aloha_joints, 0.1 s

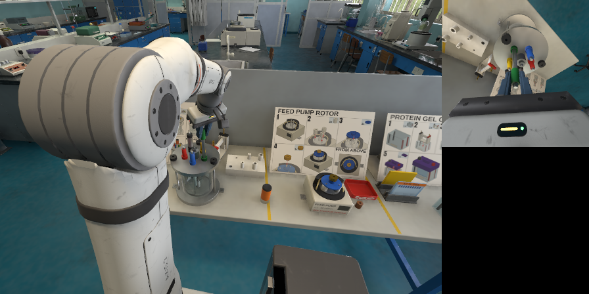R joints 92 6 104 18 56 -55, 100 -498 1076, 25 -26 -93, 71 70 0, 17. Torso joints 412. Base. Head -80 37. Camera -62 65 1458, 14 -79 -60, -98 -17 0
[1.608, 0.107, 1.816, 0.320, 0.983, -0.966, 0.15, 0.412, 0.000, 0.000, 0.000, -1.397, 0.649]

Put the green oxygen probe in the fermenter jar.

[1.610, 0.130, 1.874, 0.337, 0.908, -0.998, 0.08, 0.412, 0.000, 0.000, 0.000, -1.396, 0.649]
